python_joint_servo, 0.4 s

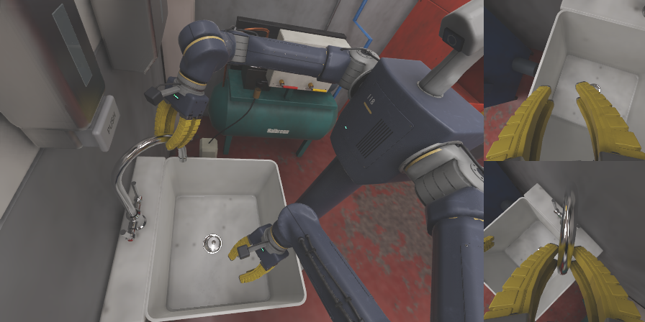R joints 85 20 -65 94 -146 113 -3, 681 -14 1176, 36 25 -90, 57 -82 0, 21. L joints 98 49 -120 135 -159 94 84, 506 273 962, 44 15 -88, 31 -95 0, 42. Camera 645 366 1623, -26 -55 -80, -97 19 18
right.servo_j([1.487, 0.349, -1.127, 1.635, -2.548, 1.974, -0.059])
right.gripper.move(0.021)
left.servo_j([1.707, 0.858, -2.092, 2.349, -2.778, 1.643, 1.466])
left.gripper.move(0.042)

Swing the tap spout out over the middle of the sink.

right.servo_j([1.588, 0.278, -1.285, 1.665, -2.572, 1.980, 0.340])
right.gripper.move(0.015)
left.gripper.move(0.041)
